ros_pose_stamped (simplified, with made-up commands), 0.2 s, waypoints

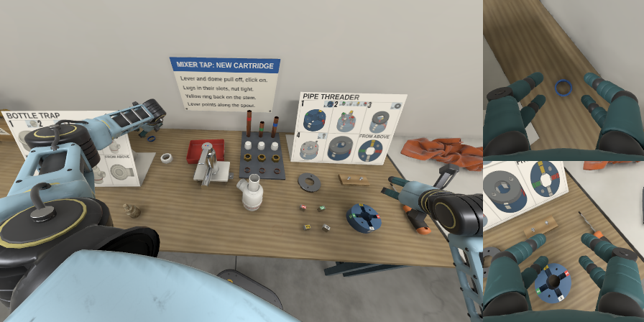R 540 -299 1011, 70 -10 -70, -14 -99 0, 46, tips 19 -31 131, 19 31 131, -19 31 131, -19 -31 131. L 494 713 935, 13 70 -71, 98 -18 0, 53, tips 19 35 131, 19 -35 131, -19 -35 131, -19 35 131. Base. Head 25 50. Camera 123 34 1436, 58 27 -77, 42 -91 0
right_pose: {position: {x: 0.5401, y: -0.2994, z: 1.0109}, orientation: {x: 0.921, y: -0.064, z: 0.383, w: 0.027}}
right_gripper: {position: 0.0462}
right_thumb: {thumb_x: 0.0187, thumb_y: -0.0310, thumb_z: 0.1306}
right_index: {index_x: 0.0186, index_y: 0.0314, index_z: 0.1311}
right_middle: {middle_x: -0.0186, middle_y: 0.0310, middle_z: 0.1309}
right_ring: {ring_x: -0.0186, ring_y: -0.0311, ring_z: 0.1309}
left_pose: {position: {x: 0.4940, y: 0.7128, z: 0.9347}, orientation: {x: -0.709, y: -0.592, z: -0.295, w: 0.244}}
left_gripper: {position: 0.0535}
left_thumb: {thumb_x: 0.0185, thumb_y: 0.0350, thumb_z: 0.1311}
left_index: {index_x: 0.0186, index_y: -0.0347, index_z: 0.1309}
left_middle: {middle_x: -0.0186, middle_y: -0.0348, middle_z: 0.1310}
left_ring: {ring_x: -0.0186, ring_y: 0.0350, ring_z: 0.1313}
base: {forward: 0.0000, left: 0.0000, turn_left: 0.000}
head: {pan: 0.437, tilt: 0.873}

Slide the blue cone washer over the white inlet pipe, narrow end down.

right_pose: {position: {x: 0.5402, y: -0.2994, z: 1.0109}, orientation: {x: 0.921, y: -0.064, z: 0.383, w: 0.027}}
right_gripper: {position: 0.0461}
right_thumb: {thumb_x: 0.0187, thumb_y: -0.0314, thumb_z: 0.1305}
right_middle: {middle_x: -0.0186, middle_y: 0.0316, middle_z: 0.1304}
right_ring: {ring_x: -0.0186, ring_y: -0.0316, ring_z: 0.1304}
left_pose: {position: {x: 0.4946, y: 0.7140, z: 0.9329}, orientation: {x: -0.709, y: -0.592, z: -0.295, w: 0.245}}
left_gripper: {position: 0.0537}
left_thumb: {thumb_x: 0.0185, thumb_y: 0.0352, thumb_z: 0.1311}
left_index: {index_x: 0.0186, index_y: -0.0350, index_z: 0.1310}
left_middle: {middle_x: -0.0186, middle_y: -0.0351, middle_z: 0.1310}
left_ring: {ring_x: -0.0186, ring_y: 0.0353, ring_z: 0.1313}
base: {forward: -0.0003, left: 0.0001, turn_left: 0.000}
head: {pan: 0.436, tilt: 0.873}
